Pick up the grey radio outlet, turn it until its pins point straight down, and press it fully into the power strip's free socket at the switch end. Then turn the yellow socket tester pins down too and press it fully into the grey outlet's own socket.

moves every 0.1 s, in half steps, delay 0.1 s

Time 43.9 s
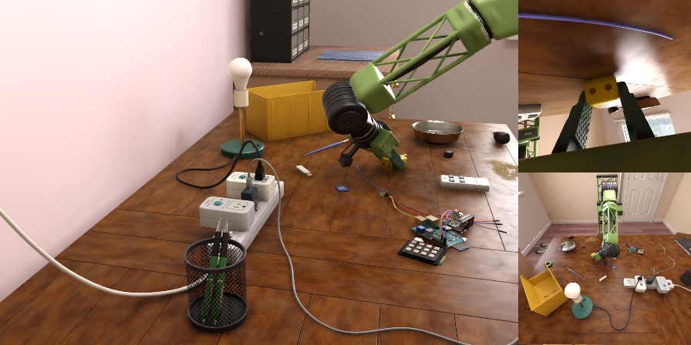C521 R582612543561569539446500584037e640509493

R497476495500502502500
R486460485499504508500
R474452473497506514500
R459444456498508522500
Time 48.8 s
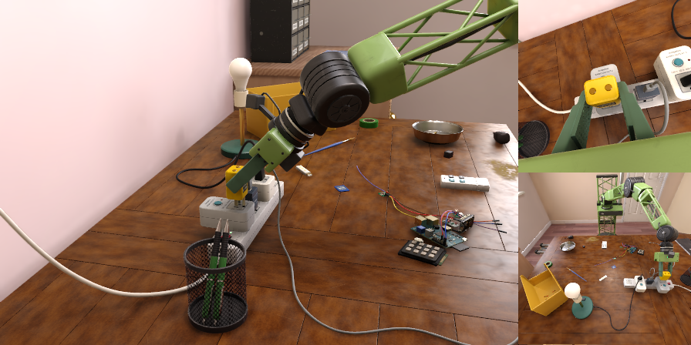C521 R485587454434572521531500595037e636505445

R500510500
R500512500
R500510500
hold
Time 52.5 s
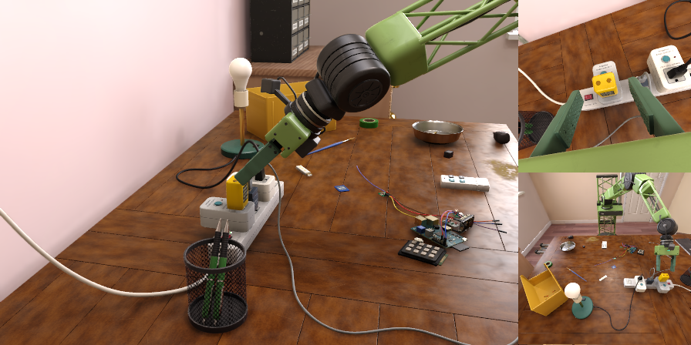C521 R493576452433572521531500595075e644487443

R528464491
R517476495
R509490498
hold
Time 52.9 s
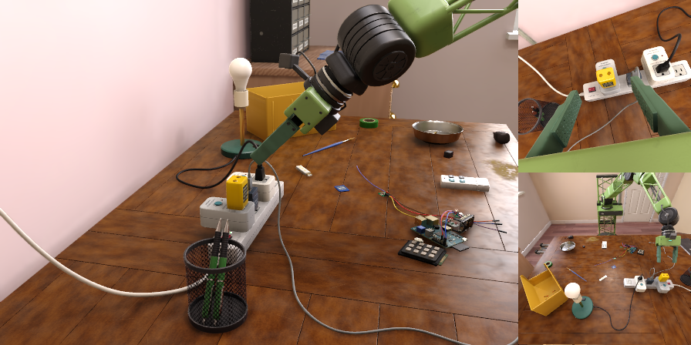C521 R498569450434572521531500595075e648480443

hold
hold
hold
hold
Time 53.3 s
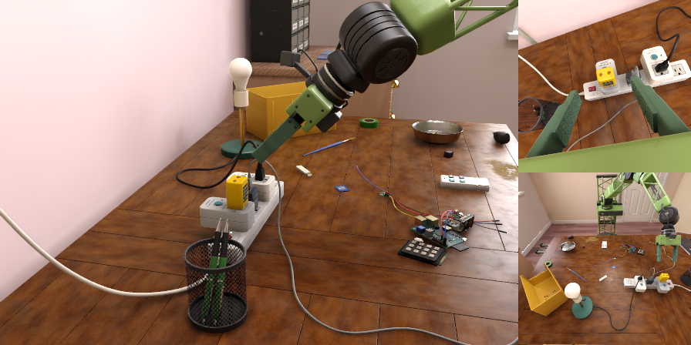C521 R499569450434572521531500595075e648480443

hold
hold
hold
hold
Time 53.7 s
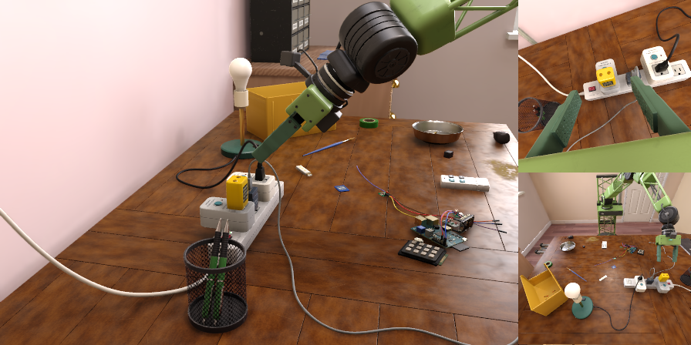C521 R499569450434572521531500595075e648480443

hold
hold
hold
hold
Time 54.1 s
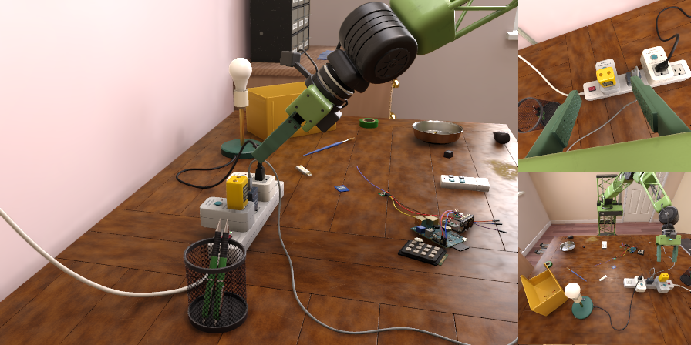C521 R499569450434572521531500595075e648480443

done
